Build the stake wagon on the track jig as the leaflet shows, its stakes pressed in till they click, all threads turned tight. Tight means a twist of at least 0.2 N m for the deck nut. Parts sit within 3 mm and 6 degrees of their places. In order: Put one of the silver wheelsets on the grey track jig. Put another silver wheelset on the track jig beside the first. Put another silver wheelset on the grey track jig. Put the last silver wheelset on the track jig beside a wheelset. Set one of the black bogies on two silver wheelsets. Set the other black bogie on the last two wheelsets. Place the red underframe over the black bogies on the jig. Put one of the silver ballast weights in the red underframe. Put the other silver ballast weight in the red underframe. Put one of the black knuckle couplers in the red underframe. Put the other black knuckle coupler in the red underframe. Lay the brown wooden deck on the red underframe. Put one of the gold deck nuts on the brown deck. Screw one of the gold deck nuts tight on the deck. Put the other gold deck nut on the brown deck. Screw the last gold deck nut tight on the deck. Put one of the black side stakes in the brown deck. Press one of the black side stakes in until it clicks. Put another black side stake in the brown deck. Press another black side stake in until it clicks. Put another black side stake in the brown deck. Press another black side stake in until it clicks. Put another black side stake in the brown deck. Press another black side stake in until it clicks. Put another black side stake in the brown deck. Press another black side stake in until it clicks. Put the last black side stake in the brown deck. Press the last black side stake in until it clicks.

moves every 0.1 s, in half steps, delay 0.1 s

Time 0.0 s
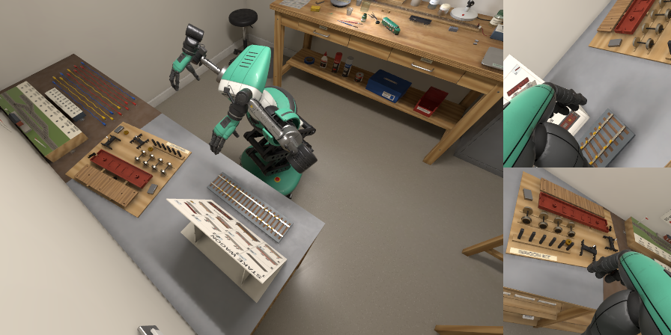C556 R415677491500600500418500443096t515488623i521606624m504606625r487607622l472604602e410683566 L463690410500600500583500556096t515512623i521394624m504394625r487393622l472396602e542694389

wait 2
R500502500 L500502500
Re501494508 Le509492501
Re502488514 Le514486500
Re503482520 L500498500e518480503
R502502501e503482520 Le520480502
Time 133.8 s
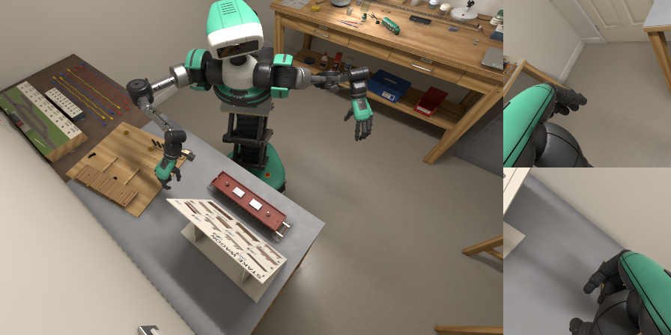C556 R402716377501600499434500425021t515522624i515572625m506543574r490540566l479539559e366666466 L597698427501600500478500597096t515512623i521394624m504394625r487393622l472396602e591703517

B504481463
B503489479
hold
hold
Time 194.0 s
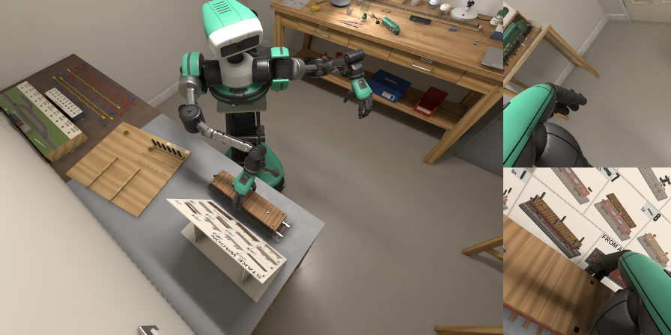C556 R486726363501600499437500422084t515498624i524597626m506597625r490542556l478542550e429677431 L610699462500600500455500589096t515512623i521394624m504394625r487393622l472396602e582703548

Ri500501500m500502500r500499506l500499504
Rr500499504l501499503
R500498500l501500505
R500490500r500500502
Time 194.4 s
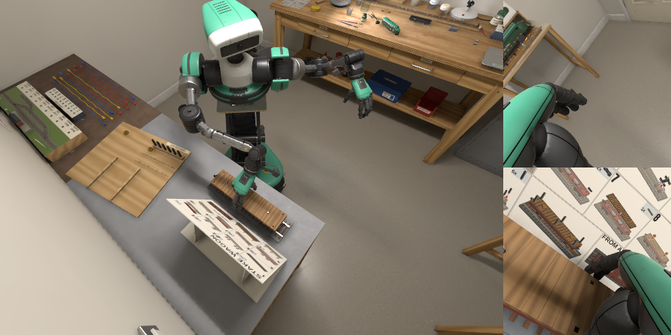C556 R486726363501600499437500422093t515492624i524601626m506601625r490540561l478540554e429677431 L610699462500600500455500589096t515512623i521394624m504394625r487393622l472396602e582703548

R500480500r500500502l500500504
R500472500r500500502l500500502
R499472502r500500502
R499480502r500500502
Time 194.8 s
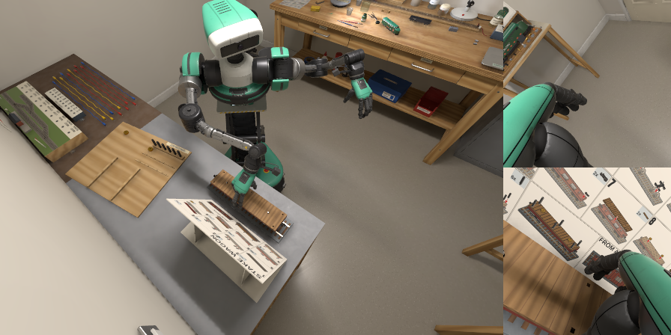C556 R486723363501600499437500422093t515492624i524601626m506601625r490540564l478539559e429676431 L610699462500600500455500589096t515512623i521394624m504394625r487393622l472396602e582703548

Rr500500502
hold
hold
R488490504500494500500t500507500i500495500m500494500
R473482508499486502500t500513500i500489500m500488500
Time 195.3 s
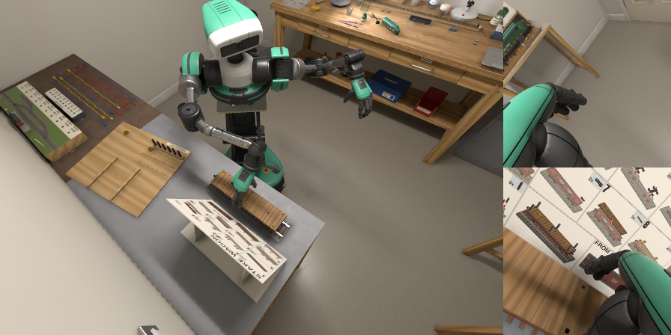C556 R486721363501600499437500422093t515492624i524601626m506601625r490540566l479539559e429675431 L610699462500600500455500589096t515512623i521394624m504394625r487393622l472396602e582703548

R444482517499472502500t500512500i500490499m500488500e403486496
R420490527500458500500t500512500i500490499m500488500
R393494537500446500500t500513500i500489500m500488500
R380498543500440500500t500513500i500487500m500488500
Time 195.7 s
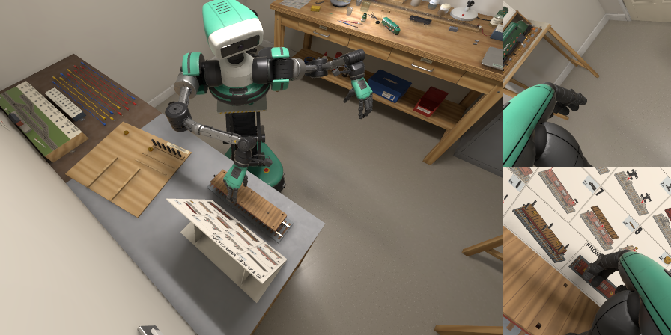C556 R479718365500600498448498415069t515505624i524589625m506589625r490540566l479539559e412673431 L610699462500600500455500589096t515512623i521394624m504394625r487393622l472396602e583703547

R373500545500436503500t500511500i500488500m500489500e326502566
R374500544500436503500t500503500i500498500m500498500e340502586
R376498545500436500500t500498500i500499500m500499500e350504605
R374500544500436500500t500499500e370508616
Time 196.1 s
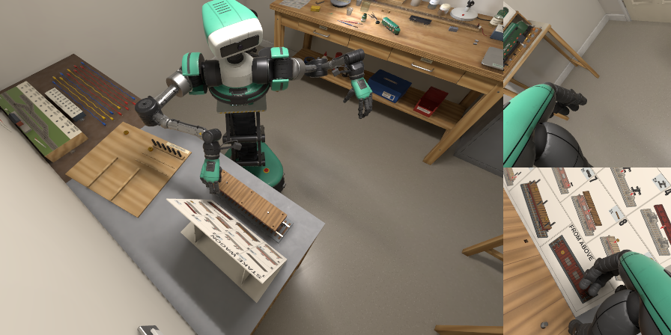C556 R452718374500600497492497400039t515520624i524574625m506574625r490540566l479539559e378674442 L609698462500600500455500589096t515512623i521394624m504394625r487393622l472396602e582703547

R371502544500436500500t500508499i500494500m500494499r500500499l500500499e387506626
R372500543500436500500t500502500i500498500m500498500r500501500l501500500e409502627
R374500544501434498500t500505500i500498500m500498500
R374498541501434498500t500499500m500501500r500500501l500500501
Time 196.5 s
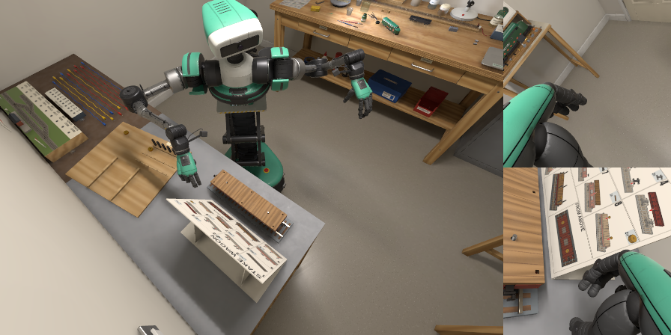C556 R427718383501600496535496406033t515523624i524572625m506571625r490540565l479539559e356675466 L609699462500600500455500589096t515512623i521394624m504394625r487393622l472396602e583703547

R372502543501436498500
R372502540498436499500
R372506543501436498500
R374508541501436498500
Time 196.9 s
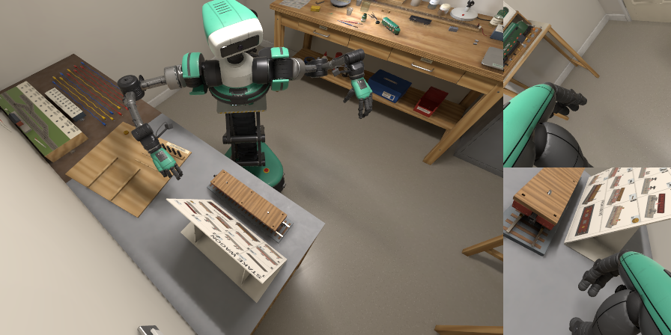C556 R403718391503600496572495431035t515522624i524571625m506572625r490540566l479539560e348675484 L609698462500600500455500589096t515512623i521394624m504394625r487393622l472396602e583703547

R374514541501436498500
R376522540501436498500
R378534542502436497500
R385544539502440497500
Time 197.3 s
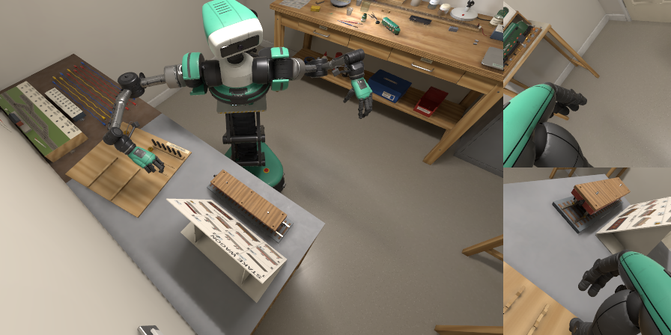C556 R378720399505600497594494468035t515522624i524571625m506572625r490540566l478539560e347675488 L609698462500600500455500589096t515512623i521394624m504394625r487393622l472396602e583703547

R409552532503452500500
R436552521503466500500
R466540513502480501500
R485526504502492501500e504500483
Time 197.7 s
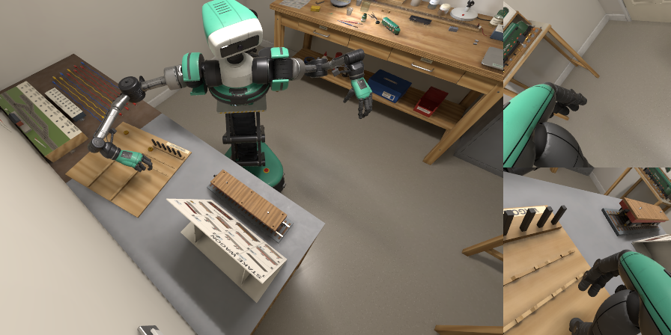C556 R361728405507600499600493498035t515522624i524571625m506572625r490540566l478539560e348678483 L609698462500600500455500589096t515512623i521394624m504394625r487393622l472396602e583703547

R496512502
hold
hold
hold
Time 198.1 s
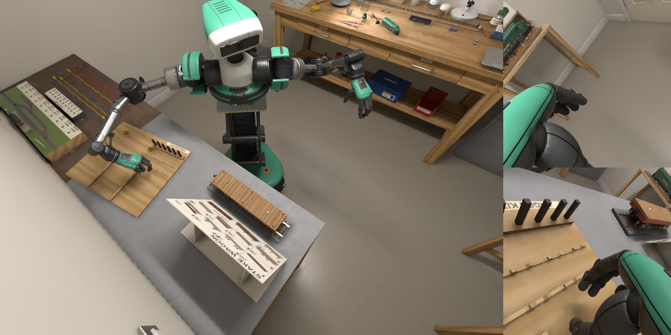C556 R358733406507600500600493504035t515522624i524571625m506572625r490540566l478539560e349678481 L610698462500600500455500589096t515512623i521394624m504394625r487393622l472396602e582703548

B500500499
B501500492
B503499480
B504498464
B506497450
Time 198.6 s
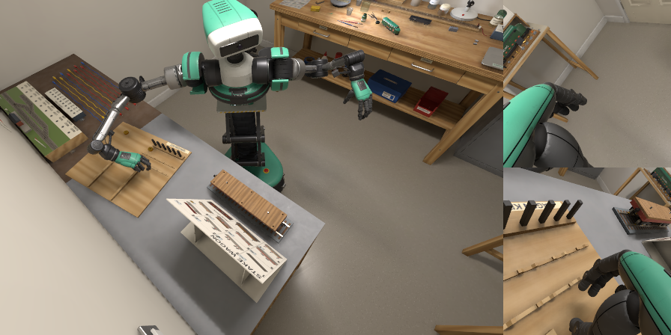C556 R356733408507600500600493503035t515522624i524571625m506572625r490540566l478539560e348678484 L609698460500600500457500590096t515512623i521394624m504394625r487393622l472396602e583703545

B507496437
B508495429
B508495423
B509496421
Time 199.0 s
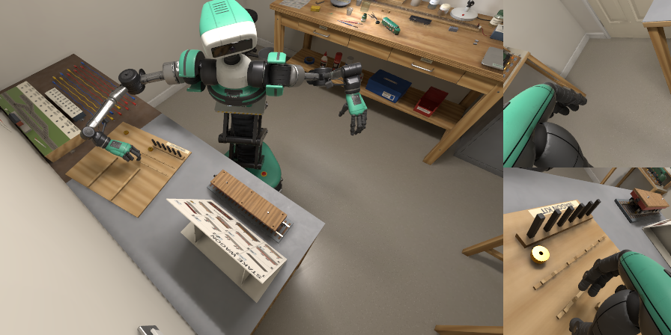C556 R337733426507600499599493485035t515522624i524571625m506572625r490540566l478539560e342678502 L595699434500600500473500596096t515512623i521394624m504394625r487393622l472396602e584703524

B509496422
B508496427
B507496435
B506497447
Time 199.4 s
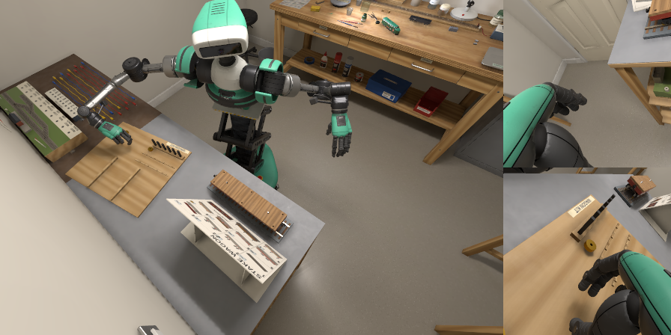C556 R321733450507600497594493467035t515522624i524571625m506572625r490540566l478539560e340678526 L575699410500600500491500600096t515512623i521394624m504394625r487393622l472396602e581703497

B505497461
B503498476
hold
hold
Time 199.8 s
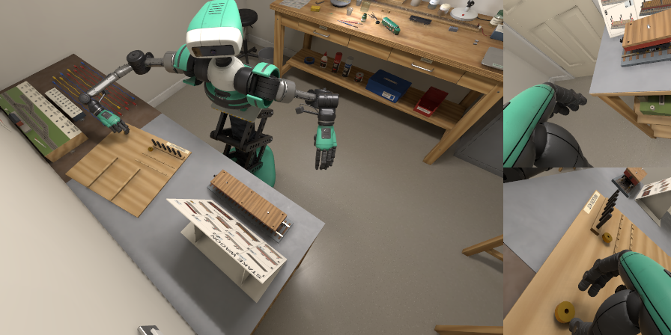C556 R311733471506600496589493454035t515522624i524571625m506572625r490540566l478539560e340678540 L557698394500600500505500600096t515512623i521394624m504394625r487393622l472396602e576703483

hold
hold
hold
R498506503
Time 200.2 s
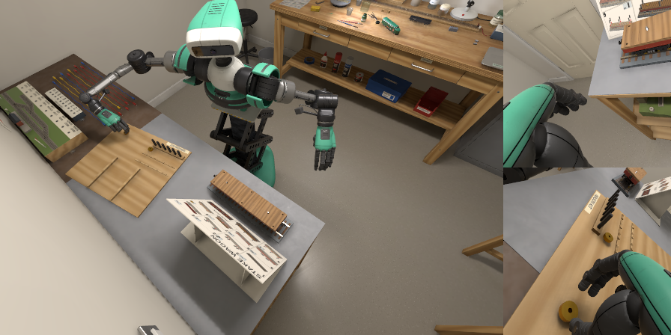C556 R311733471506600496588493454035t515522624i524571625m506572625r490540566l478539560e341678541 L557699394500600500506500600096t515512623i521394624m504394625r487393622l472396602e576703482

R497512508
R498522510500502500500
R497528508
R498524503
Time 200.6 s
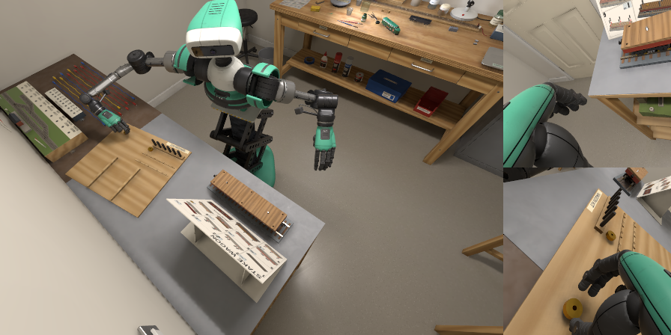C556 R311735472506600496588493453035t515522624i524571625m506572625r490540566l478539560e341678541 L557698394500600500506500600096t515512623i521394624m504394625r487393622l472396602e576703482

R499514502
hold
hold
R500500500
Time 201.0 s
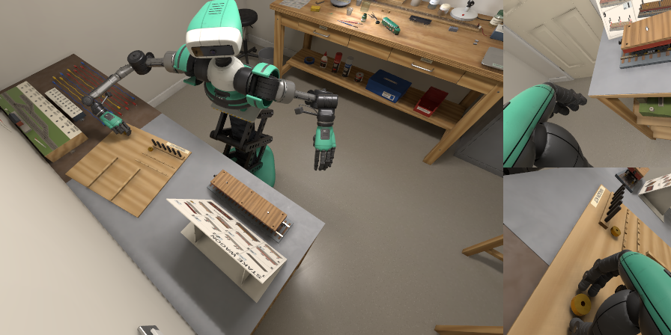C556 R310739473506600496588493453035t515522624i524571625m506572625r490540566l478539560e341679541 L557698394500600500506500600096t515512623i521394624m504394625r487393622l472396602e576703482

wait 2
Rt500504500i500495500m500495500
Rm500491500
Rt500504500i500495500m500496500
Rt500503500i500495500m500496500
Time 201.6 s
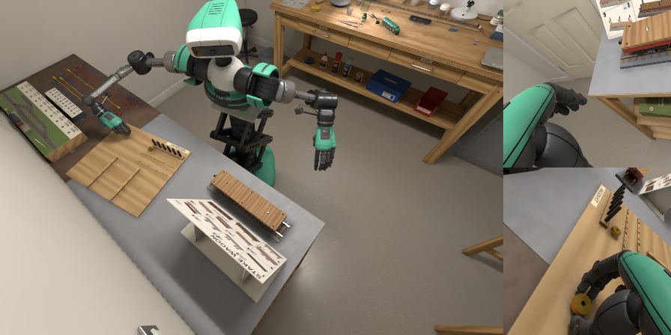C556 R310739473506600496588493453026t515525624i524567625m506566625r490540566l478539560e341679541 L557698394500600500506500600096t515512623i521394624m504394625r487393622l472396602e576703482

Rt500503500m500497500
Rt500503500
Rt500501500m500499500
Rt500508498i499496499m500497499r500500498l500500498
Rt501514496i499493498m499494498r500500497l501500497
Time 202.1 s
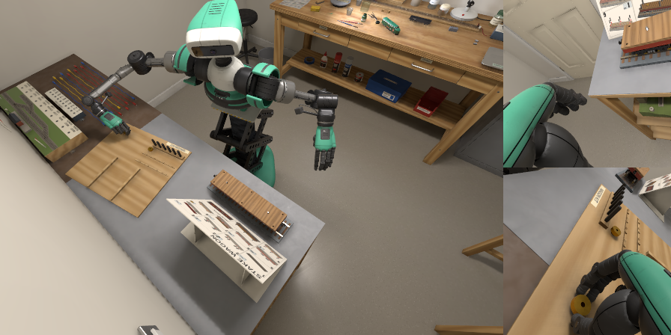C556 R310739473506600496588493453022t515527624i524564626m506564625r490540566l478539560e341679541 L557698394500600500506500600096t515512623i521394624m504394625r487393622l472396602e576703482

Rt501516495i499492497m499493497r500500497
R502492501t502516496i499490497m500492497r500500497l501501497
R503478500500498500500r500500497
R514458490500492500500r500500497l500500498
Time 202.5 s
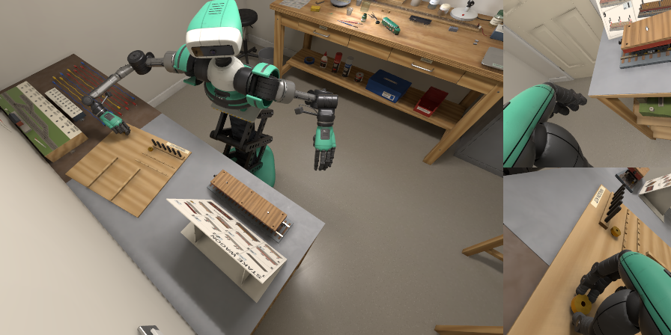C556 R311738473506600496588493453018t515529624i524563625m506562625r490540562l479540556e341679541 L557698394500600500506500600096t515512623i521394624m504394625r487393622l472396602e576703482

R529442479500482500500t502516495r500500497l500500498
R551436462500468500500t502515496i498492498m499494498l500500498
R571438447500452500500t502514496m499495498r500501497l500501498
R588448437500442500500t502512497l500501498
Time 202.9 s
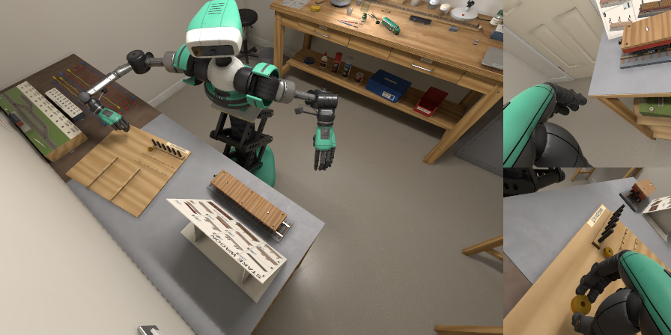C556 R318727468506600497594493468018t515529624i524563625m506562625r490540559l479540553e340677540 L557698394500600500506500600096t515512623i521394624m504394625r487393622l472396602e576703482

R596458433501438498500t502511497i498493498m500496498e492494431
R598468430501436498500t502510497r500501499l500501499
R599476428501436498500l500501499
R601482429500436500500i499493498r499501499
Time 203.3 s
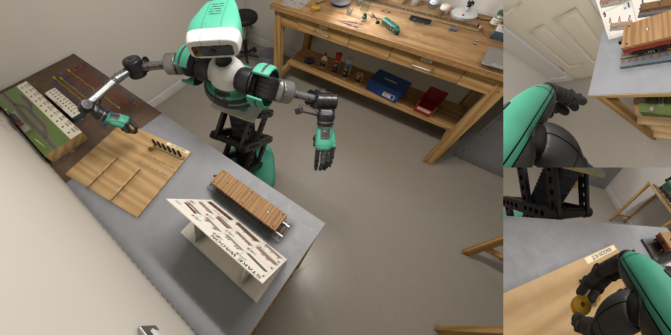C556 R337719455507600500599493511019t515529624i523563626m506562624r490541557l478542552e339676527 L557698394500600500506500600096t515512623i521394624m504394625r487393622l472396602e576703482

R601486429500436500500t502514496i499492497m500495498r499501499
R601490429500434500500t502516496i499491497r500501499e521494393
R603496430501434498500t502516495m500494498e530482391
R603496430501434498500e541466389
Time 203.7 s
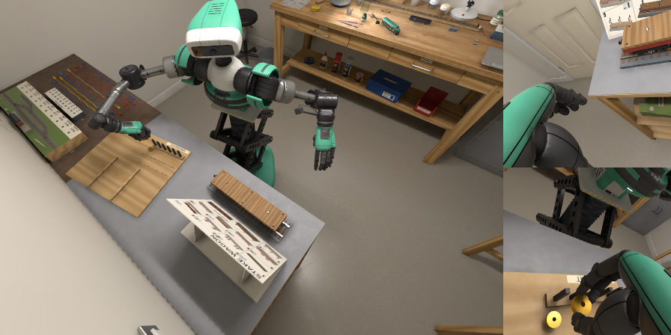C556 R357717441506600503585494553018t515529624i524563625m506562624r490542556l478542551e341677507 L557698394500600500506500600096t515512623i521394624m504394625r487393622l472396602e576703482

R603498430500434500500e552454387
R592498435498440499500e560448398
R577500446498450499500e559456416
R554498462498466499500e547466443
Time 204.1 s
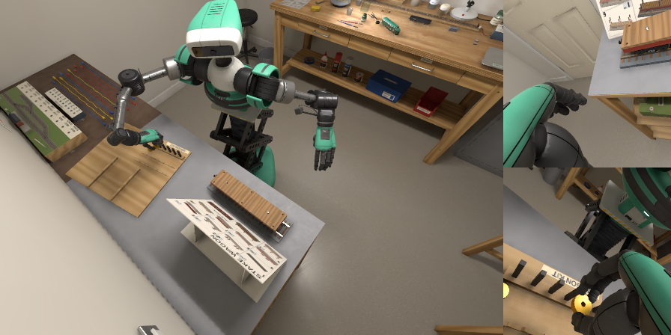C556 R374717429504600506558493581018t515529624i524563625m506562625r490542556l478542551e351669485 L557699394500600500506500600096t515512623i521394624m504394625r487393622l472396602e576703482

R532498479500478500500t501510498i499493498m500496499e532482464
R514498490e516490484
R505500496500496500500
Ri499494498m500497498
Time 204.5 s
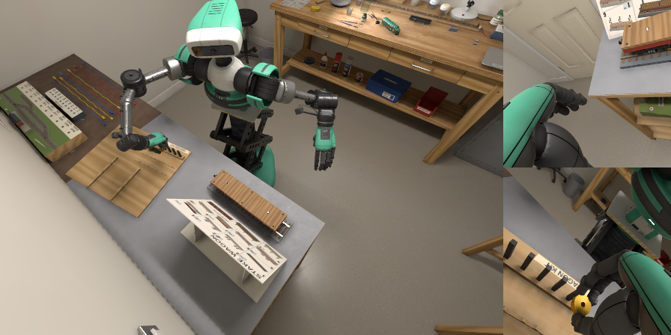C556 R382717424503600506542493590019t515529624i524563625m506562625r490542556l478542551e358664477 L557699394500600500506500600096t515512623i521394624m504394625r487393622l472396602e576703482

R500498500t501509498m500497499
Rt501508498i499495499m500498499
B500501500
B501507503
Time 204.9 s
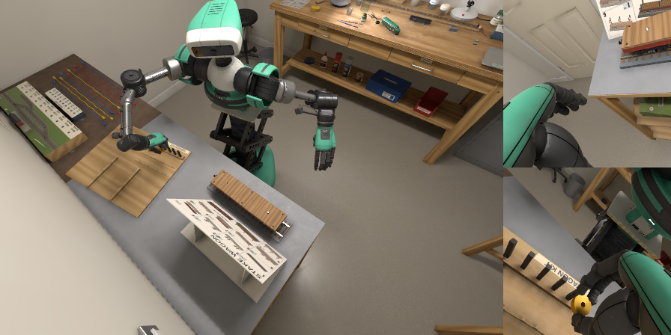C556 R382717423503600506542493590019t515528624i524563625m506562625r490542556l478542551e359664476 L557699394500600500506500600096t515512623i521394624m504394625r487393622l472396602e576703482

B503519510
B506533517
Rt501507498 B508545524
Rr499500500 B509554528
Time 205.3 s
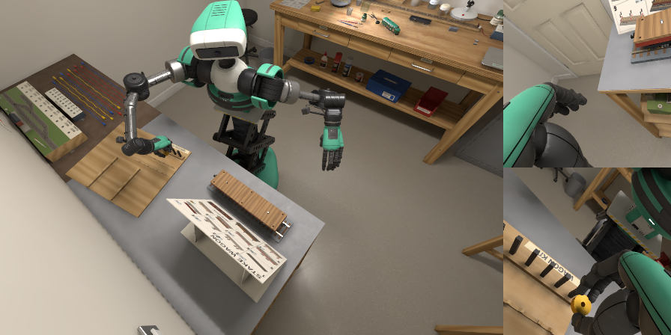C556 R391717416504600506539493592019t515529624i524563626m506563625r490542556l478542551e365664470 L567698392501600499502501600096t515512623i521394624m504394625r487393622l472396602e582703481

B509559532
Rt501508498 B509560532
Rt502510498i498494498m500497499r500501500 B509556531
Rm500496499 B508550526
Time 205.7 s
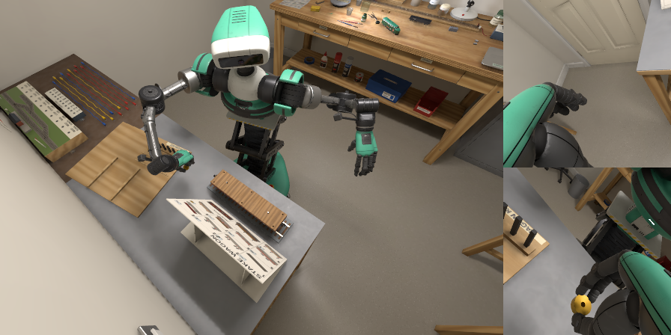C556 R420717395503600507531493595019t515528624i524563626m506563625r489542556l478542551e387664448 L597699387500600500494500600096t515512623i521394624m504394625r487393622l472396602e603703477

B507540521
B505527514
B503513508
Rt501509498m500498499 B503510506
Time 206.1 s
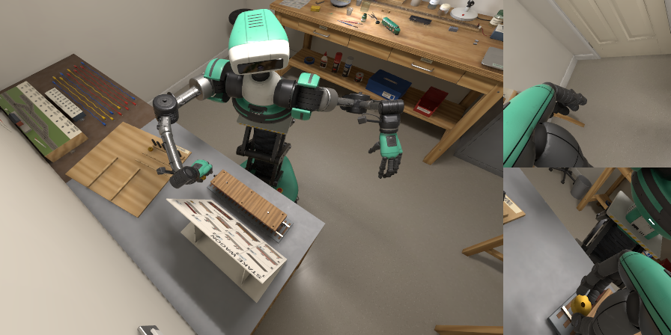C556 R438716384502600507526493596019t515528624i523563625m506562625r490543556l478542551e404664433 L616699384500600500489500599096t515512623i521394624m504394625r487393622l472396602e618703475

Rt501508498 B507519510
Ri500495498 B512534518
B516547525
B519556531
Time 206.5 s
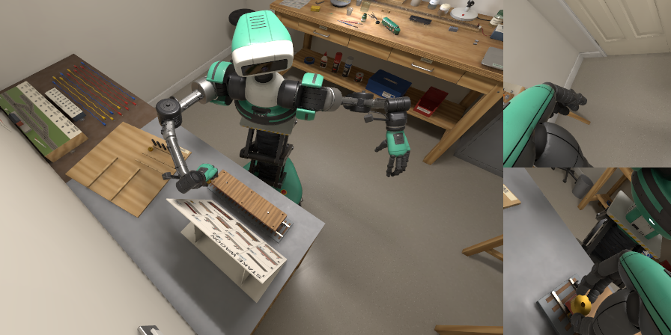C556 R444717379503600506524493597019t515528624i523563625m506562625r490543556l478542551e412664425 L621697385501600499486501599096t515512623i521394624m504394625r487393622l472396602e625703473

Rt501510498i499494499m500497499 B520560533
Rt501511497 B520559533
Ri498493498m500496498 B518554530
Rt501509498 B516546526
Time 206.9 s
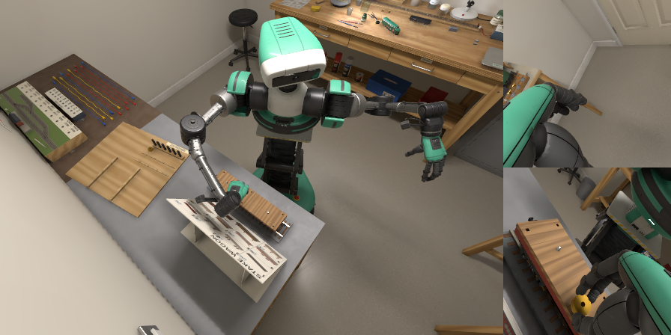C556 R479717356501600507514493599019t515529624i524563626m506563625r490543556l478542551e437664403 L655699379500600500476500597096t515512623i521394624m504394625r487393622l472396602e645703469

Rt501508498i499494498m500497499 B512535519
B507521511
hold
hold
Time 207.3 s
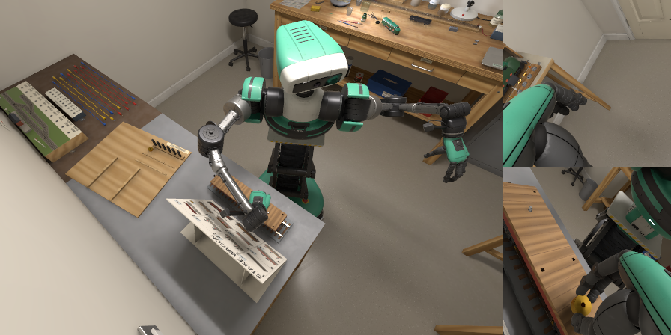C556 R496717347500600507509493599019t515528624i524562625m506562625r490543556l478542551e455664390 L671699378500600500472500596096t515512623i521394624m504394625r487393622l472396602e658703468

hold
hold
Ri499495499
Rt502508498
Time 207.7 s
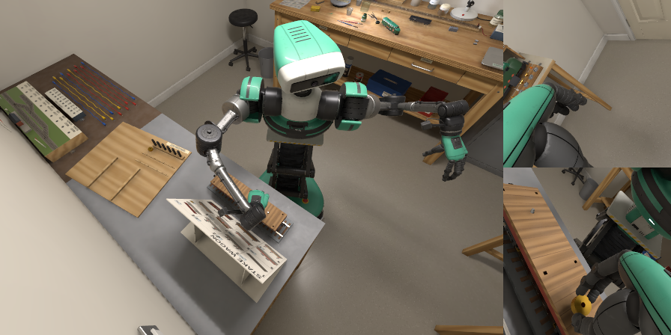C556 R494717348501600507509493599019t515528624i524562625m506562625r490543556l478542551e455664389 L669698379501600500472501596096t515512623i521394624m504394625r487393622l472396602e658703468

hold
hold
Rt501507498m501498499
hold
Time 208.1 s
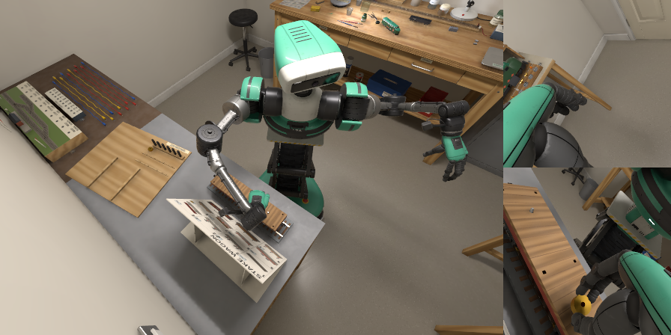C556 R495717348501600507509493599019t515528624i524563626m506562625r490543556l478542551e455664389 L669698379500600500472500596096t515512623i521394624m504394625r487393622l472396602e658703468

R503498500r500500501l500499501
R508490499500496500500t501508498e510488497
R517482497500490500500t501509498i499494498m500497499e523476492
R537480492500478500500t501510498r500500499l501501499e549460486
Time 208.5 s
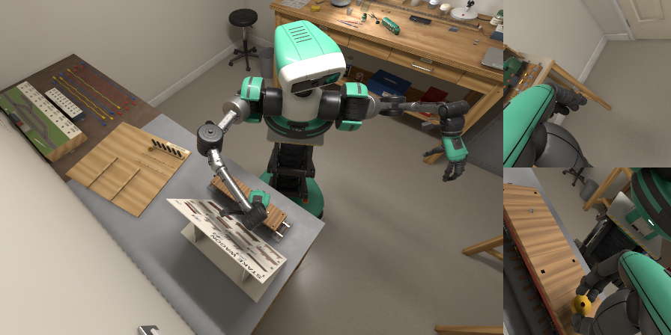C556 R496715347501600507508493599019t515528624i524563626m507563625r490543557l478541552e455663389 L669699379500600500472500596096t515512623i521394624m504394625r487393622l472396602e658703468

R555486487498466499500e568462479
R561500486497464500500t502510498e573472480
R551512490499470502500e560492484
R531516495500482500500e538502488
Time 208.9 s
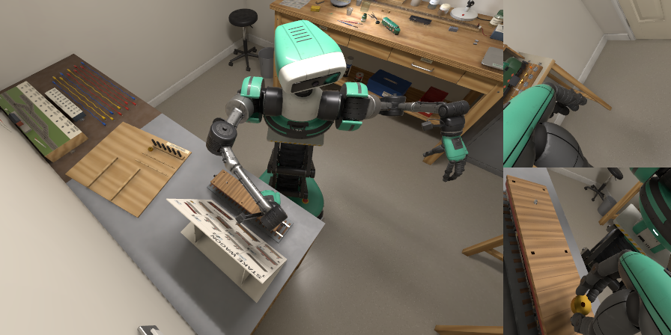C556 R506714345499600506487494599019t515529624i524562625m507563625r490543556l478542551e467657386 L670699379500600500472500596096t515512623i521394624m504394625r487393622l472396602e658703468

R511514498t502508498
R500510500498498499500
Rt502507498i498495498
hold
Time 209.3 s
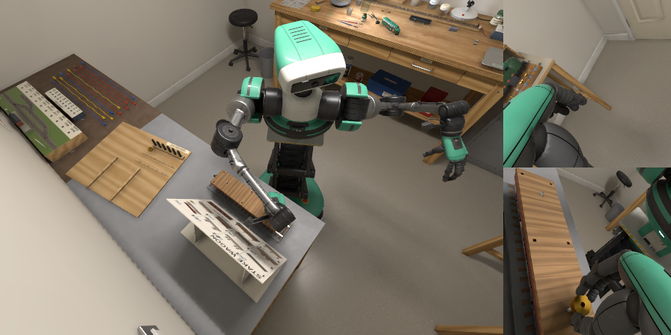C556 R509717345499600506481494598019t515528624i524562625m507563625r490543556l478542551e472657384 L669699379500600500472500596096t515512623i521394624m504394625r487393622l472396602e658703468

Rl500499501
R500498500t501511498i499494499
R500500500t501512497i499493498m499496498
R499506502496502499500l500501500
